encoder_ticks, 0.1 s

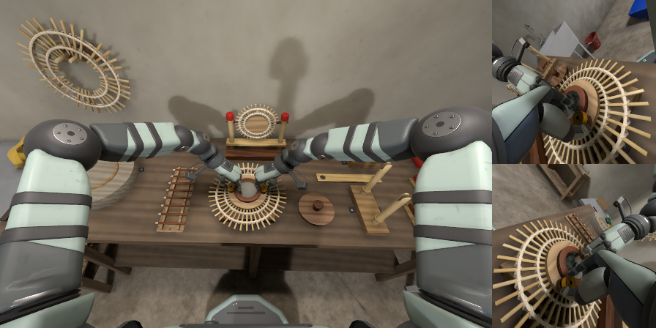R joints 116 19 30 94 -2 -28 -90, 494 -61 78, 0 0 -100, 2 100 0, 10, tips 9 22 104, 13 52 105, 6 38 53, -9 36 47. L joints 109 19 43 83 14 -42 -110, 499 49 76, -1 0 -100, 26 97 0, 20, tips 13 -17 105, 13 -62 105, 5 -36 62, -9 -34 56. Torso joints 770. Base. Head 0 50. Camera 132 0 649, 64 0 -77, 0 -100 0
3372,2269,2395,3114,2029,1732,1025,10,9,22,104,13,52,105,6,38,53,-9,36,47,3283,2264,2541,2988,2210,1571,795,20,13,-17,105,13,-62,105,5,-36,62,-9,-34,56,770,0,0,2048,2048,2621

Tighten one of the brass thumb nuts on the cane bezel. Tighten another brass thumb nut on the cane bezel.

3385,2292,2404,3170,2055,1844,1108,0,19,42,97,16,34,98,6,38,53,-9,36,47,3281,2263,2541,2983,2209,1569,795,20,13,-17,105,13,-62,105,5,-36,61,-9,-34,55,771,0,0,2048,2048,2621
